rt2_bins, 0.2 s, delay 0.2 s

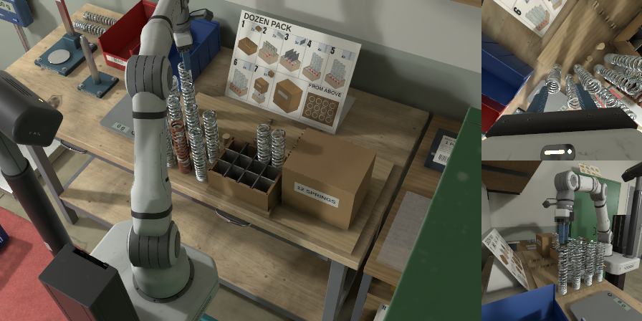R 612 240 256, 0 -1 -100, -70 -71 0, 55. Base. Camera -397 -576 1300, 54 34 -77, 49 -87 -5

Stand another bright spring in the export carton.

0 128 129 128 129 129 128 119 128 128 128
